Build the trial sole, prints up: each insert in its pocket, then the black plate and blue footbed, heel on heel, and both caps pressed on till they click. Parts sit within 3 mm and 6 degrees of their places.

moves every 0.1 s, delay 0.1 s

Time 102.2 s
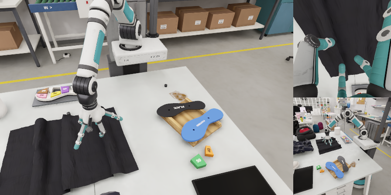C541 R453666382500600500430500571064t500460647i613463629m524532647r476532647l387464629e466541461

R571499494500491499500
R570499494500492499500
R570499494499492500500
R570499495499491500500
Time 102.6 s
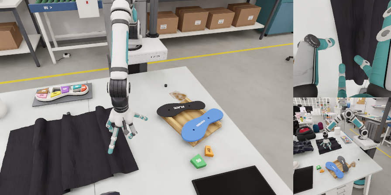C541 R484665379500600500421500561064t500460647i613463629m524532647r476532647l387464629e480541460

R570500495500491499500
R570499494500491499500
R570499494500492499500
R570499494500492499500
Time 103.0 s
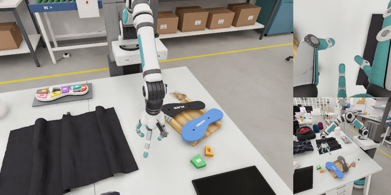C541 R516666376499600500413500550064t500460647i613463629m524532647r476532647l387464629e494544458

R570499494500491499500
R570499494500491499500
R569499494500492499500
R568500495500492499500
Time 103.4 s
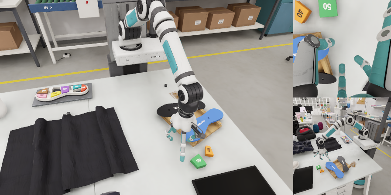C541 R547666373500600501408499538064t500460647i613463629m524532647r476532647l387464629e508553455

R565502495499492499500
R555510496499493499500
R541518497500495499500
R524519498500497499500
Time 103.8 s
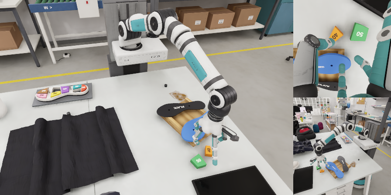C541 R574669371500600500404500528064t500460647i613463629m524532647r476532647l387464629e522569453

R510514499
R502506500
hold
hold
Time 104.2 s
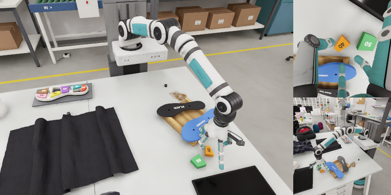C541 R579674370500600500403500526064t500460647i613463629m524532647r476532647l387464629e526578451

hold
R498499500500499500500
R498501501t500504500m497497500r503497500
R499506502t500505500m496495500r504495500
R499512502500499500500t500505500
